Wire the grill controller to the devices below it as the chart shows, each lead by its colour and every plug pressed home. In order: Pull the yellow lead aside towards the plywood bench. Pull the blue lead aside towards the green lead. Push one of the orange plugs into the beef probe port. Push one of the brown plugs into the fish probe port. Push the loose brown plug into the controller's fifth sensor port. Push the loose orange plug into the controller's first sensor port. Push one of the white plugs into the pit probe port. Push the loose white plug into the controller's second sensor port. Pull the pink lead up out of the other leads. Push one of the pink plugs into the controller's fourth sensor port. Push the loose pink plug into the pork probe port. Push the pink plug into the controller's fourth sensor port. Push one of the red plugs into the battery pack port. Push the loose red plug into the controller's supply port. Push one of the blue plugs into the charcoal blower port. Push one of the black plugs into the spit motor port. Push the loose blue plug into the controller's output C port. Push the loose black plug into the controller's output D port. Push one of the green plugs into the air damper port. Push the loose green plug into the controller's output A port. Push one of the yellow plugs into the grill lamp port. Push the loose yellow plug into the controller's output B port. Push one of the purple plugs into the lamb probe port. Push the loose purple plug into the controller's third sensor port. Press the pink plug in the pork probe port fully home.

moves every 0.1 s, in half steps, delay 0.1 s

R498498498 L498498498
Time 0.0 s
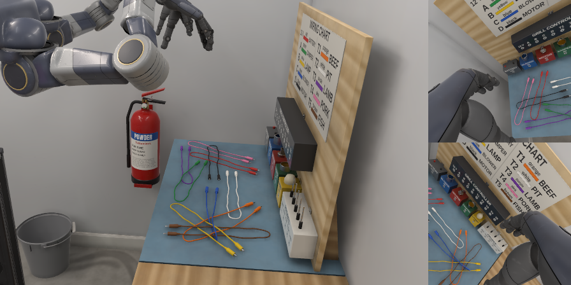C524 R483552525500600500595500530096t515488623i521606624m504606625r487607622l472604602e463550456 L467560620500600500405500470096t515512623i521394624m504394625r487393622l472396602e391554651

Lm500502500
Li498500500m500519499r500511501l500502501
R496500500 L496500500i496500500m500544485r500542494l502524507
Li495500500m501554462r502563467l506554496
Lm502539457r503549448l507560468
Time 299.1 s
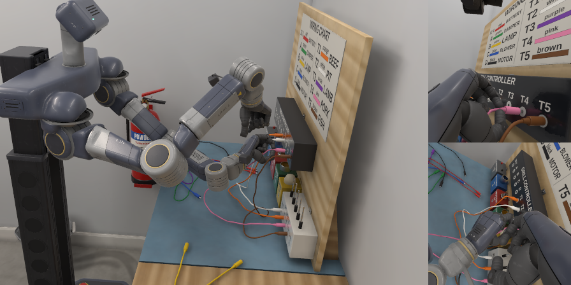C524 R531614520499600497542503591009t517529606i518565608m507544574r490540566l478540559e476609460 L558636544592524530506568427000t517463606i519447609m506455563r490457556l478458551e471652574

hold
L504498502
hold
hold
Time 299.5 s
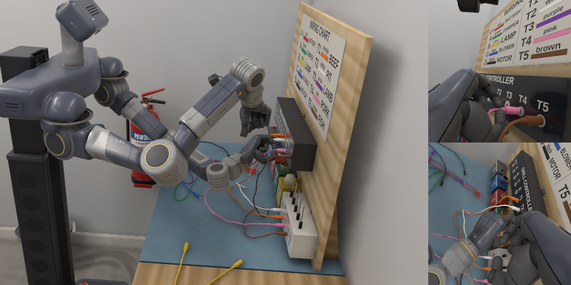C524 R531614520499600497542503591009t517529606i518565608m507544574r490540566l478540559e476609460 L559636544592524530506568427000t517463606i519447609m506455563r490457556l478458551e471651573

hold
L510500505
L514500503
L518500504
L524502504
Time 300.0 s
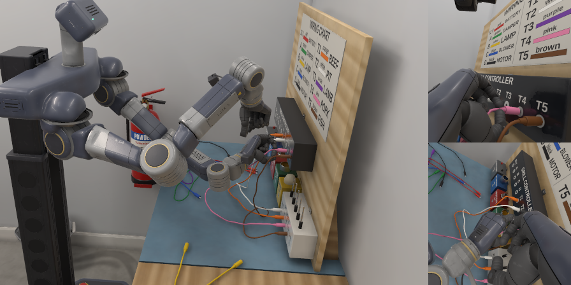C524 R531614520499600497542503591009t517529606i518565608m507544574r490540566l478540559e476609460 L559635543592524530506568427000t517463606i519447609m506455563r490457556l478458551e471650572

L526502504
L524502502
L522500502
hold
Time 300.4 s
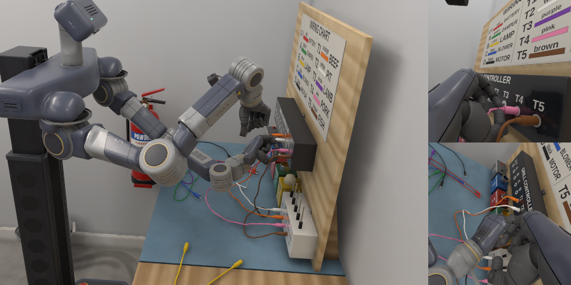C524 R531614520499600497542503591009t517529606i518565608m507544574r490540566l478540559e476609460 L561636543592524530507568427000t516463605i519446608m506455563r490457556l478458551e471649571

hold
L510500505t504482490i504519487
L499500506t503487494i503513491m500500502r500501502l501501501
L499498506t502498499i500499497m500500505r500501504l500501503
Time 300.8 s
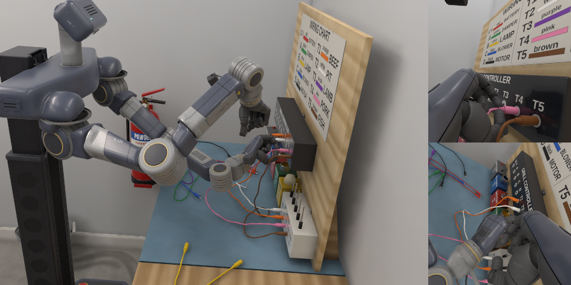C524 R531614520499600497542503591009t517529606i518565608m507544574r490540566l478540559e476609460 L561636543592524530506568427000t516463605i519447608m506455563r490457556l478458551e471649572

L499498506t502506501i499490499m500503508r501503507l501503506
L499498506500498500500t502508502i499489500m500501510r500502507l501502506
L496496504t501509502i499490501m500500509r500501505
L488488499t500504501i500497501m500498509
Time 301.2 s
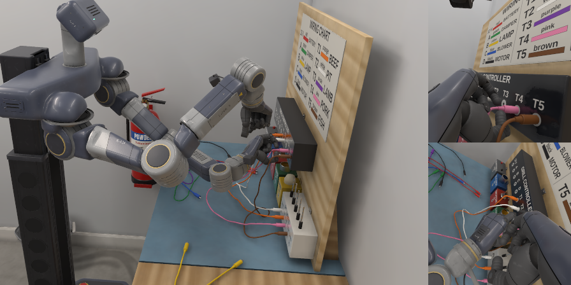C524 R532614519499600497542503591009t517529606i518565608m507544574r490540566l478540559e476609460 L561636543592524530506568427004t518468606i518438607m506458569r490460563l479461557e471650572

L480482494502500500500r500500502l500500501e504498504
L470476493514504501500t500499500i500501500m499498505l500500501e504508518
L459472492526510504500m500500499e499524536
L440470496530516507500e493538558
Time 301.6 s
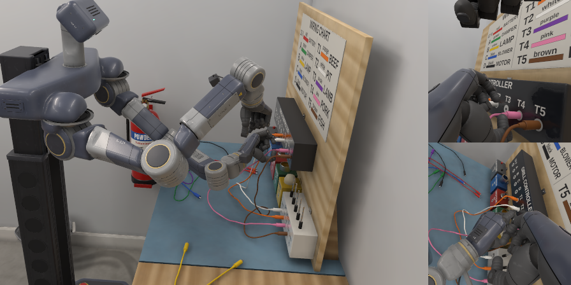C524 R532614520499600497542503591009t517529606i518565608m507544574r490540566l478540559e476609460 L557633542592523530505571430011t518471607i518435608m506456577r490460566l479461559e472651574

L425470505531522511500e487548573
L410486522521524512500m500500498e472558580
L400508541505524513500t499501500i499499500e453566578
L401532553491522511500e433570574
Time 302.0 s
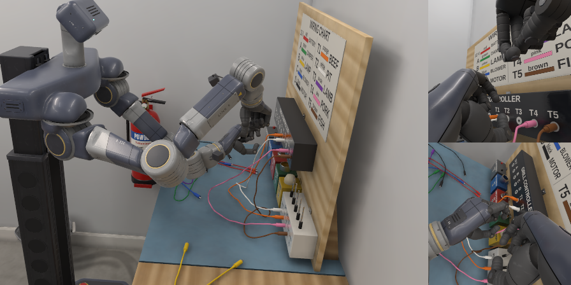C524 R531614520499600497542503591009t517529606i518565608m507544574r490540566l478540559e476609460 L541628543594525521489584446010t518471607i518435608m506456575r490460566l479461559e468662589

L408550560483518510500i500499500e415570566
L422560561479514508500e400566559
L432564558479510506500e383558551
L445556549482508504500e380546535
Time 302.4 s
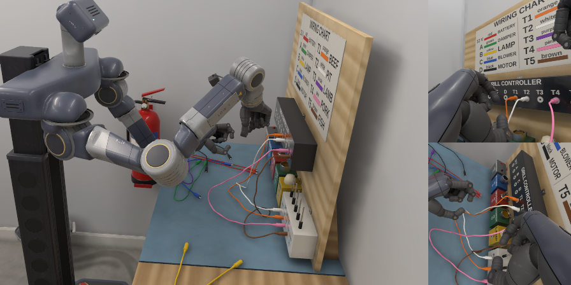C524 R531614520499600497542503591009t517529606i518565608m507544574r490540566l478540559e476609460 L520640556594535502473575440011t517471607i518434608m506456574r490460566l479461559e443680607

L458546538484506503500
L474528522490502501500
L489510507496500500500
hold
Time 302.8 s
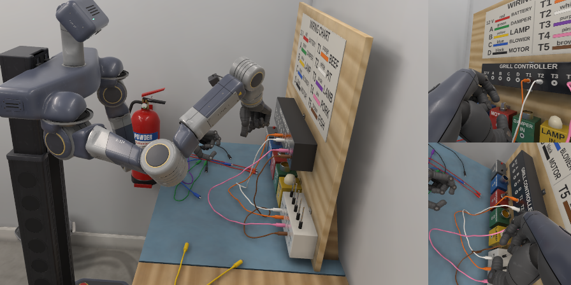C524 R531614520499600497542503591009t517529606i518565608m507544574r490540566l478540559e476609460 L512648562593537495469569434011t517471607i518434608m506456574r490460566l479461559e426685609

hold
hold
hold
hold
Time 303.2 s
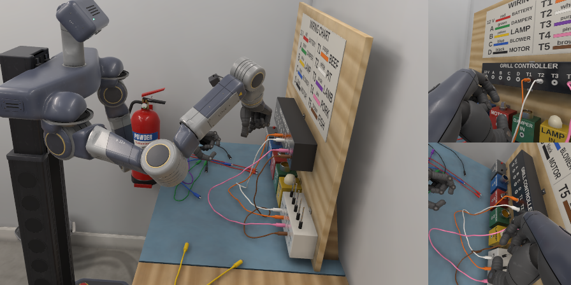C524 R532614520499600497542503591009t517529606i518565608m507544574r490540566l478540559e476609460 L513648562593537495470568434011t517471607i518434608m506456574r490460566l479461559e426685609

L496500502
hold
hold
hold
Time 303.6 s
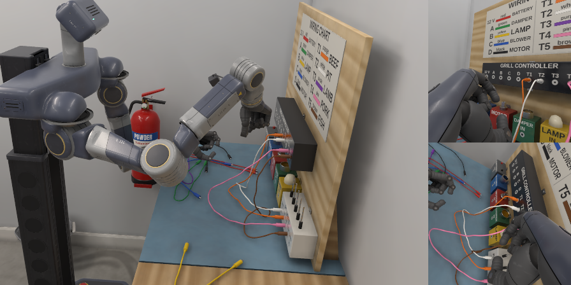C524 R531614520499600497542503591009t517529606i518565608m507544574r490540566l478540559e476609460 L512648562593537495470568434011t517471607i518434608m506456574r490460566l479461559e425685609

B500505500
B500516500
B500530499
B500543499
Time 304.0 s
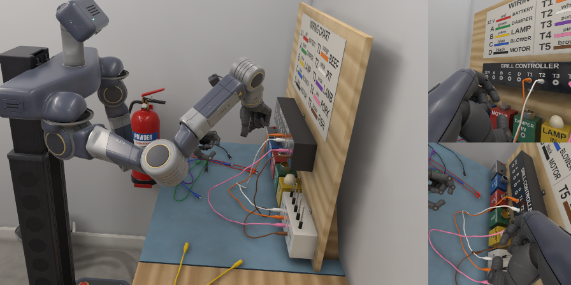C524 R532614522499600497542503591009t517529606i518565608m507544574r490540566l478540559e476609466 L512648565593537495470569434011t517471607i518434608m506456574r490460566l479461559e425685615

B499552500
B499558500
B500559499
B500556499
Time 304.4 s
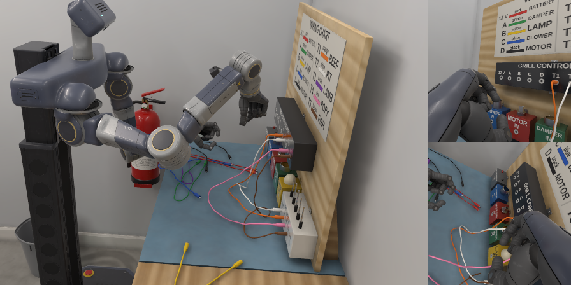C524 R532614545499600497542504591009t517529606i518565608m507544574r490540566l478540559e477609484 L513648587593537495470568434011t517471607i518434608m506456574r490460566l479461559e425685633

B500549500
B500540500
B500528499
B499513500
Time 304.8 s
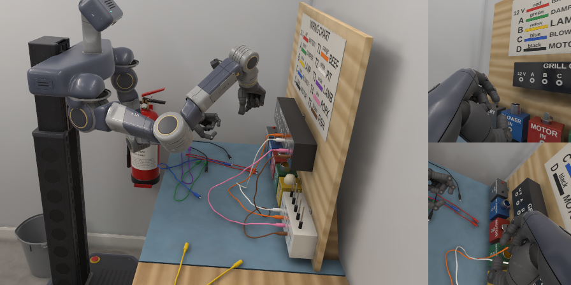C524 R533614569499600496542504590009t517529606i518565608m507544574r490540566l478540559e477609508 L514648611593537494469568434011t517471607i518434608m506456574r490460566l479461559e427685658

hold
hold
hold
hold
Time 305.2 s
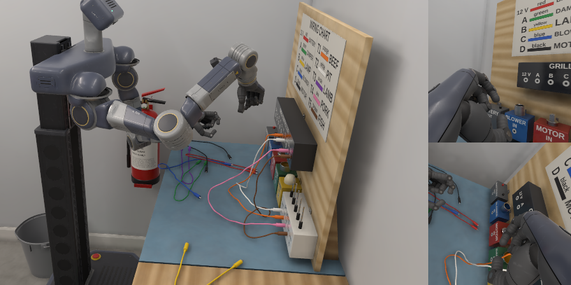C524 R532614568499600497543503590009t517529606i518565608m507544574r490540566l478540559e477609509 L513648611593537495469569434011t517471607i518434608m506456574r490460566l479461559e427685658

hold
hold
hold
hold
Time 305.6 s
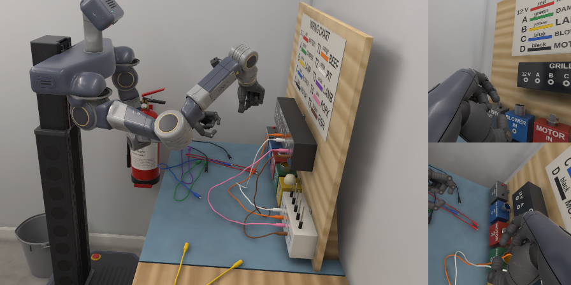C524 R533614570499600497542504591009t517529606i518565608m507544574r490540566l478540559e477609509 L514648612593537495469568434011t517471607i518434608m506456574r490460566l479461559e426685659

R497518514 L504494520500498500500
R495540532500502500500 L510490547500496498500
R496560548500504500500 L514486566500494498500
R497574558500504500500 L515484574498492498500
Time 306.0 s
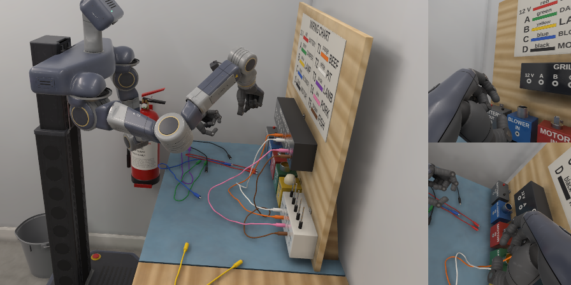C524 R532619572499600497543503590009t517529606i518565608m507544574r490540566l478540559e477612510 L515647616593536496470569433011t517472607i518434608m506456574r490460566l479461559e422686658

R498586562502506498500e503550514 L514486568498492498500
R502592564502506498500 L509490553500494498500
R506594565502506500500 L503494530
R508594565502506498500
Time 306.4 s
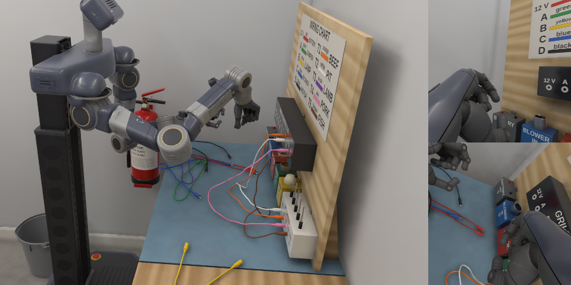C524 R533637585499600498547503588009t517529606i518565608m507544574r490540566l478540559e478623513 L519644630593536501474569432011t517472607i518434608m506456574r490460566l479461559e411687653

R514594564500508498500
R523594560502508498500e503536536 L498500500500500498500
R531594555502510498500
R540592546502510498500
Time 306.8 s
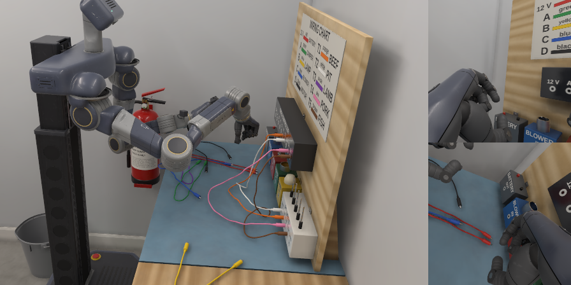C524 R538661601499600499552502585009t517529606i518565608m507544574r490540566l478540559e479635524 L519644632594535501475569432011t517472607i518434608m506456574r490460566l479461559e409687651

R549580535502510498500
R554564523502510496500
R547544512
R538528504
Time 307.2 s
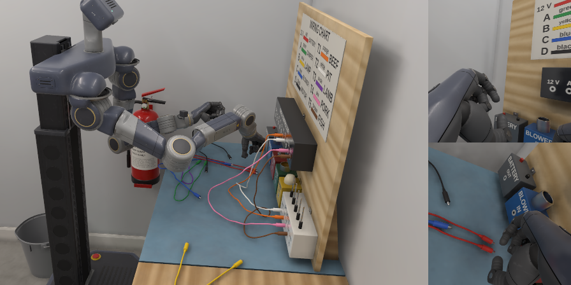C524 R548678608500600500558501582009t517529606i518565608m507544574r490540566l478540559e480638534 L519644632594535501475569432011t517472607i518434608m506456574r490460566l479461559e409687651

R522510498500502498500
R506500499
hold
hold
